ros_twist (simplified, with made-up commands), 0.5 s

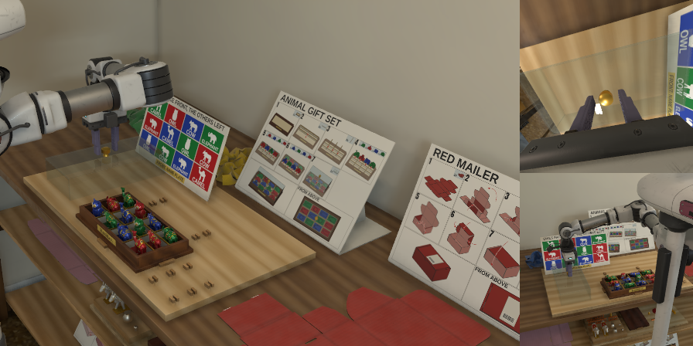R 719 224 107, 0 0 -100, 98 -22 0, 42. Base. Camera -390 -1162 913, 71 54 -44, 63 -78 5

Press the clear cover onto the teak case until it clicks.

twist: {linear: {x: -0.001, y: 0.001, z: -0.016}, angular: {x: 0.00, y: 0.00, z: 0.00}}
gripper: {position: 0.002}
cmd_vel: {linear: {x: 0.000, y: 0.000}, angular: {z: 0.000}}
